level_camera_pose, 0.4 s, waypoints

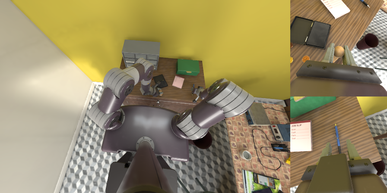R 476 836 393, 17 81 56, 96 -1 -28, 50. L 143 833 374, 65 71 27, 39 0 -92, 29. Camera 885, 0 93 36, 100 0 0
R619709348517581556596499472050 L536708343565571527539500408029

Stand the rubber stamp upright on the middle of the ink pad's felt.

L537701346564571528541500409020
